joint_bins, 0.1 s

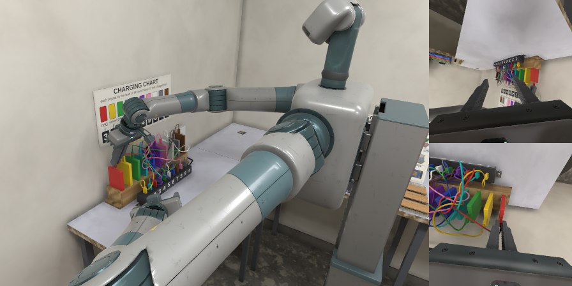R joints 82 -3 -86 70 -126 83 -106, 748 129 192, 47 0 -88, 0 100 0, 7. L joints 60 85 -98 137 -129 0 26, 438 218 191, 48 -79 -39, 75 60 -28, 69. Torso joints 765. Base. Camera -48 805 733, 44 -80 -41, -86 -50 6

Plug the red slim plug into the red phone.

128 127 130 121 134 129 122 0 128 128 128 128 128 128 128 138 128 128 128 128
